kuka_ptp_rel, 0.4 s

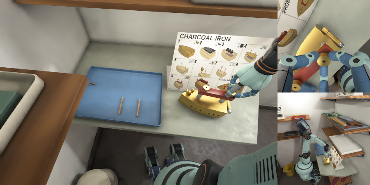R joints 41 -4 120 9 56 144, 264 -221 160, 0 0 -100, -99 16 0, 21, tips 0 -19 146, 16 9 146, -16 9 146. Torso joints 162. Base. Head -7 59. Camera 48 202 597, 51 -6 -86, -11 -99 0

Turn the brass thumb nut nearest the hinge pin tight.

PTP_REL {A1 0.06, A2 0.05, A3 -0.04, A4 0.10, A5 0.04, A6 -10.20}
GRIP(28.0)
SET_thumb({thumb_x 0.0, thumb_y -7.4, thumb_z 2.0})
SET_index({index_x 9.3, index_y 4.2, index_z 2.6})
SET_middle({middle_x -8.7, middle_y 3.9, middle_z 2.6})
